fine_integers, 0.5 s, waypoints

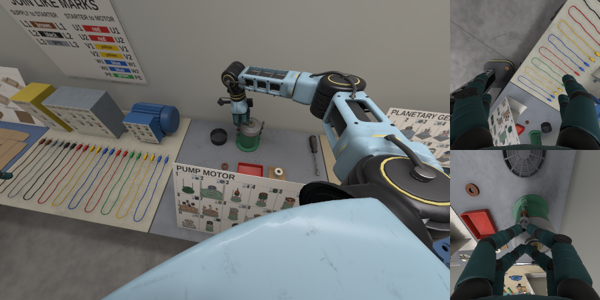R 511 -312 167, -16 -18 -97, 75 -66 0, 4, tips 18 -11 131, 19 9 131, -19 6 130, -19 -5 130. L 399 383 354, 0 0 -100, 100 0 0, 112, tips 19 66 131, 19 -66 131, -19 -66 131, -19 66 131. Base. Head -26 57. Camera 116 -30 685, 48 -24 -84, -43 -90 0
51139,-31232,16679,27515,12481,-3451,378,1850,-1090,13073,1857,908,13120,-1857,564,12996,-1857,-464,13001,39850,38325,35375,-22190,-22204,14,11170,1856,6610,13104,1857,-6610,13103,-1857,-6610,13103,-1857,6614,13101,0,0,0,-4496,9997

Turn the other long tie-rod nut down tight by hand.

50646,-29368,16608,31172,-4901,-3855,0,1862,551,12307,1857,-1685,11647,-1857,-1642,11654,-1857,1744,11664,39871,38290,35381,-22191,-22206,25,11170,1856,6610,13104,1857,-6610,13103,-1857,-6610,13103,-1857,6614,13101,-7,1,1,-4473,9997
